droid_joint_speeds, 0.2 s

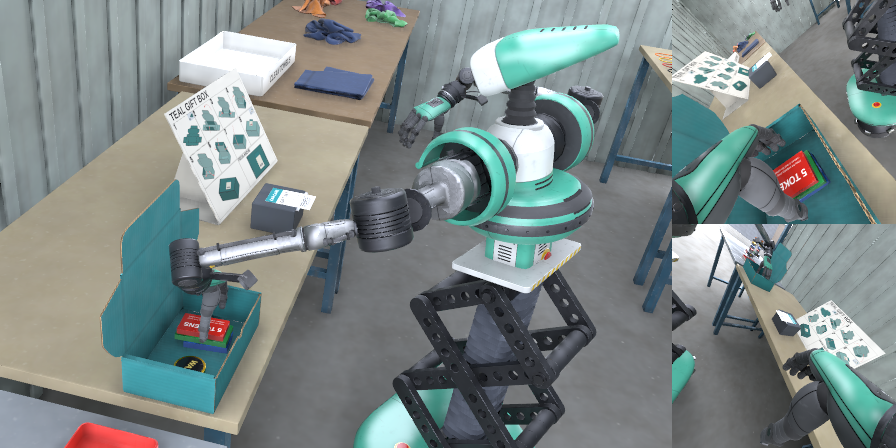R joints 78 85 -66 119 124 -59 -51, 422 -220 950, 4 17 -98, 26 95 18, 86, tips 15 -4 125, 21 97 126, 4 97 126, -12 98 121, -27 98 106. L joints 65 102 -80 59 147 -84 -110, 284 659 857, 0 -2 -100, -54 84 -2, 86, tips 15 4 125, 21 -97 126, 4 -97 125, -12 -98 122, -28 -99 105. Torso joints 204. Base. Camera -493 1342 1683, 52 -69 -50, -75 -65 12

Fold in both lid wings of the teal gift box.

[0.00, 0.00, 0.00, 0.00, 0.00, 0.00, 0.00, 0.10, 0.000, 0.000, 0.000, 0.000, 0.000, 0.000, 0.000, 0.000, 0.000, 0.000, 0.000, 0.000, 0.000, 0.000, 0.000, 0.07, 0.30, 0.39, 0.31, -0.21, -0.24, 0.35, 0.10, 0.000, 0.000, 0.000, 0.000, 0.000, 0.000, 0.000, 0.000, 0.000, 0.000, 0.000, 0.000, 0.006, 0.011, 0.007, 0.000, 0.000, 0.000, 0.00]
